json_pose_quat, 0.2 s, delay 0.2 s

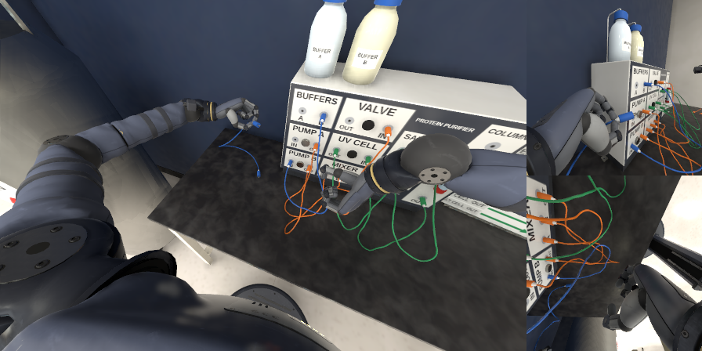R 414 -12 256, 32 85 -42, -33 -31 -89, 21, tips 17 22 106, 17 72 108, 6 44 74, -10 40 66, -21 39 60. L 586 231 262, -3 -84 -54, -75 38 -54, 0, tips 18 -36 106, 19 -51 108, 7 -45 63, -10 -43 56, -22 -41 51. Base. Head 21 52. Camera 121 27 618, 58 22 -78, 36 -93 0
{"right": {"position": [0.414, -0.012, 0.256], "rotation": [0.538, -0.809, 0.233, -0.042], "gripper": 0.021, "thumb": [0.017, 0.022, 0.106], "index": [0.017, 0.072, 0.108], "middle": [0.006, 0.044, 0.074], "ring": [-0.010, 0.040, 0.066], "little": [-0.021, 0.039, 0.060]}, "left": {"position": [0.586, 0.231, 0.262], "rotation": [0.207, 0.356, -0.803, 0.431], "gripper": 0.000, "thumb": [0.018, -0.036, 0.106], "index": [0.019, -0.051, 0.108], "middle": [0.007, -0.045, 0.063], "ring": [-0.010, -0.043, 0.056], "little": [-0.022, -0.041, 0.051]}, "base": [0.000, 0.000, 0.000], "head": [0.365, 0.899]}

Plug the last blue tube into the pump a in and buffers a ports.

{"right": {"position": [0.391, 0.053, 0.187], "rotation": [0.542, -0.669, 0.509, -0.023], "gripper": 0.022, "thumb": [0.016, 0.021, 0.107], "index": [0.016, 0.073, 0.108]}, "left": {"position": [0.594, 0.196, 0.377], "rotation": [0.234, 0.433, -0.621, 0.610], "thumb": [0.019, -0.044, 0.102], "index": [0.021, -0.043, 0.103], "little": [-0.021, -0.042, 0.052]}}
